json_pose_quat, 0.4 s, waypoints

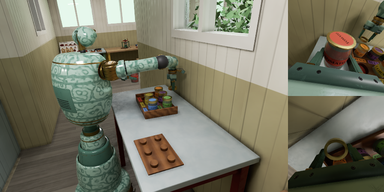R 561 -411 117, 3 1 -100, -84 -54 -3, 70. L 517 -58 170, 69 -64 -34, -68 -74 0, 67. Base. Camera -734 -1021 662, 75 53 -40, 55 -83 -6
{"right": {"position": [0.561, -0.411, 0.117], "rotation": [0.010, -0.877, 0.480, -0.011], "gripper": 0.070}, "left": {"position": [0.517, -0.058, 0.170], "rotation": [0.209, 0.764, -0.296, 0.534], "gripper": 0.067}, "base": [0.000, 0.000, 0.000]}

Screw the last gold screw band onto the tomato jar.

{"right": {"position": [0.546, -0.287, 0.207], "rotation": [0.021, -0.940, 0.341, -0.020], "gripper": 0.060}, "left": {"position": [0.517, -0.057, 0.171], "rotation": [0.209, 0.763, -0.296, 0.535], "gripper": 0.055}}
